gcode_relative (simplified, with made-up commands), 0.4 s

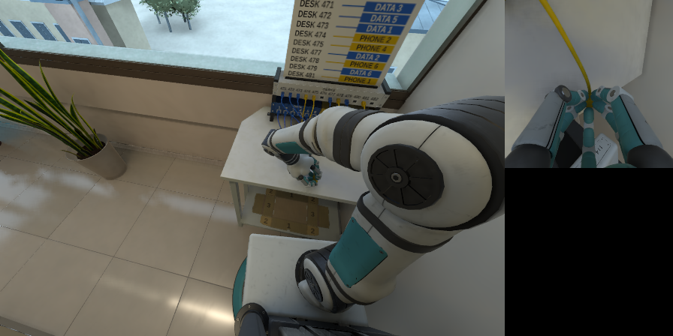R 404 -17 44, 1 -69 -72, -90 -33 30, 16, tips 0 -13 145, 15 -3 145, 8 10 146, -13 17 145, -11 -4 146. Base. Camera 14 194 616, 58 5 -81, 9 -100 0

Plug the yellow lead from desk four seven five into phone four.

G91 G1 X-0.7 Y-1.3 Z-14.0 A0.0 B0.0 C0.0 S0.7
